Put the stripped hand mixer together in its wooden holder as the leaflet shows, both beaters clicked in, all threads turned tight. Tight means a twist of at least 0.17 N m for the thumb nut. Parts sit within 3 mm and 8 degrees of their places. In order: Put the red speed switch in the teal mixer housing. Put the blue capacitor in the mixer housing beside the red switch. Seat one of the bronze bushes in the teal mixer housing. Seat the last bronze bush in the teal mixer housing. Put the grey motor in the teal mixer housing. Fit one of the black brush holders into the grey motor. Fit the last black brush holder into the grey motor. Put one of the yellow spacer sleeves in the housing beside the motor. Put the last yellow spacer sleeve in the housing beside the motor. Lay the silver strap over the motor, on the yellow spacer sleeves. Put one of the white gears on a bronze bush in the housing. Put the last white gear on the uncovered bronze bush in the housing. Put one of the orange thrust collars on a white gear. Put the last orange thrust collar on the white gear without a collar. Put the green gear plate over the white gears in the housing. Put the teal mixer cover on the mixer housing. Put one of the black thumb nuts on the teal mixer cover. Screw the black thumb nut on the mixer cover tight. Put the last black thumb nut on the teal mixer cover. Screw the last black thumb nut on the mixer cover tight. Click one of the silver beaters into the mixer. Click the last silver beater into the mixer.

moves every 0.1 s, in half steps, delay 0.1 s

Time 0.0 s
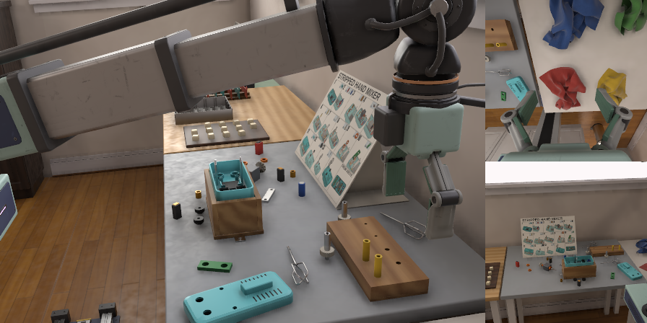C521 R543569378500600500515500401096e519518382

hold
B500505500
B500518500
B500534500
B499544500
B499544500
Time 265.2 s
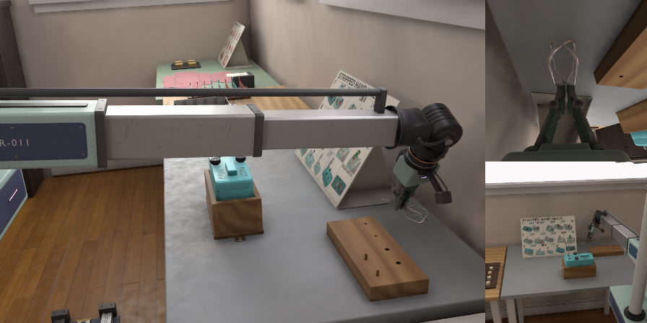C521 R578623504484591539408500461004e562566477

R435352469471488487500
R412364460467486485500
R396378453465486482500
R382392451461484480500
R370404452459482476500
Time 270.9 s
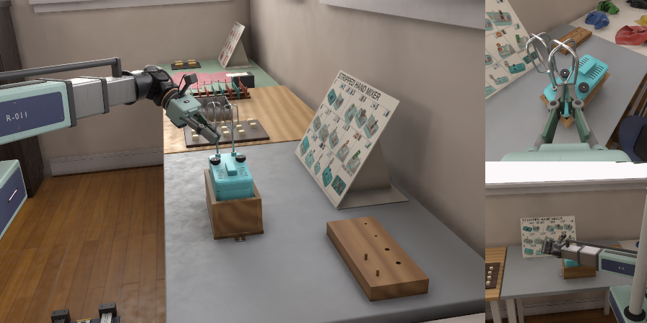C521 R473596542569552450442501419004e422565548

R504524500
R504526500
hold
R504516498
R502512498
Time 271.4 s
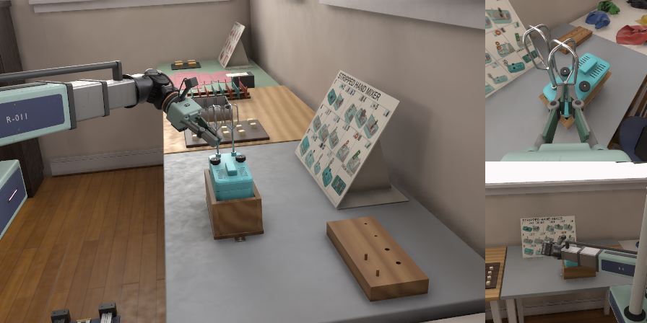C521 R473599542570552450442500419004e422567548

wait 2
R500506500
R500502500
R500500500
R500500500500500504512
hold
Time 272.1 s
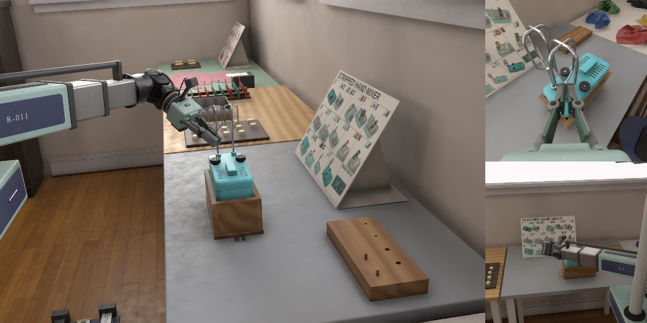C521 R473598542569552450442500419004e422567548

hold
hold
R498498502
R490492506
R477478515500500500540
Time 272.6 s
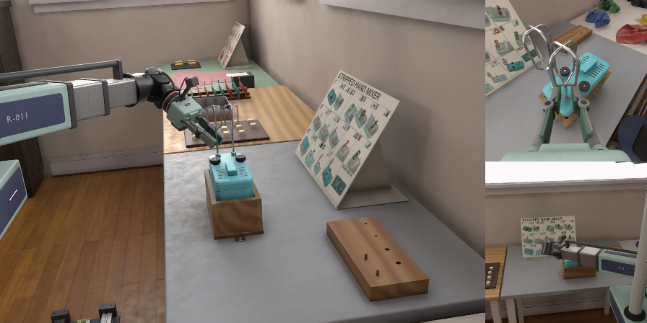C521 R473598542569553450442499419018e422566548

R455450530500500500540
R436420545500500498531
R424396553
R422384554
R430390547500500500500
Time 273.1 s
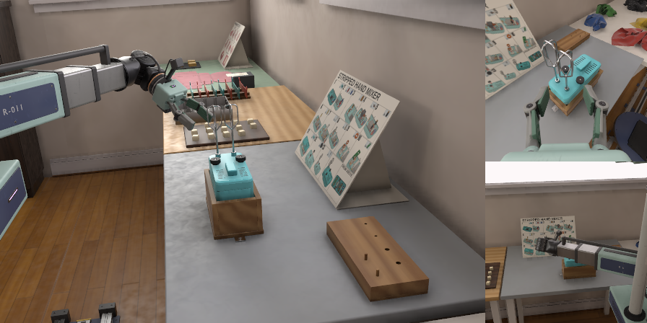C521 R463585549569553451442500419060e414557554

R440404541
R457432528
R475458517
hold
hold
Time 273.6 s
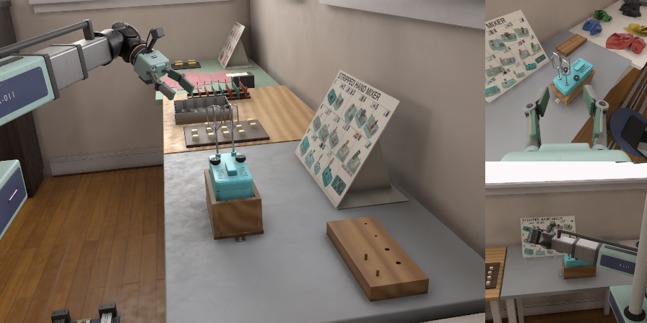C521 R453569556569553451442500419060e405541561

hold
hold
hold
hold
hold
